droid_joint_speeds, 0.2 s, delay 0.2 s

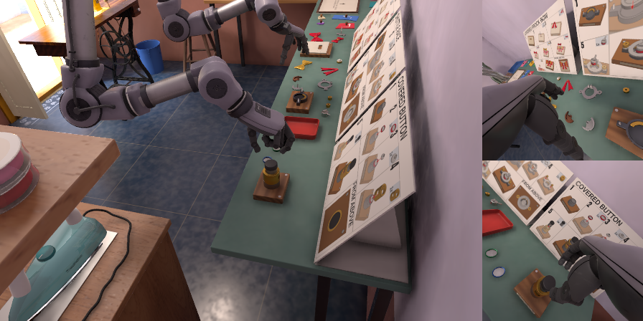R joints -18 17 122 10 -65 10, 386 -329 148, 1 0 -100, 100 0 1, 46, tips 15 16 124, 23 77 125, 5 77 126, -11 40 66, -27 37 59. L joints 3 -2 106 155 80 -142, 487 213 133, 0 0 -100, -77 -64 0, 96, tips 15 12 123, 26 -105 124, 5 -106 125, -16 -106 122, -40 -102 103. Torso joints 644. Base. Camera 390 -1017 696, -9 76 -65, 99 3 -10

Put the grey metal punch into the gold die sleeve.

[-0.15, 0.13, 0.40, 0.01, -0.23, 0.19, 0.52, 0.000, 0.000, 0.000, 0.000, 0.000, 0.000, 0.000, 0.000, 0.000, 0.000, 0.000, 0.000, 0.000, 0.000, 0.000, 0.00, 0.00, 0.00, 0.00, 0.00, 0.00, 0.00, 0.000, 0.000, 0.000, 0.000, 0.000, 0.000, 0.000, 0.000, 0.000, 0.000, 0.000, 0.000, 0.000, 0.000, 0.000, 0.000, 0.000, 0.000, 0.00]
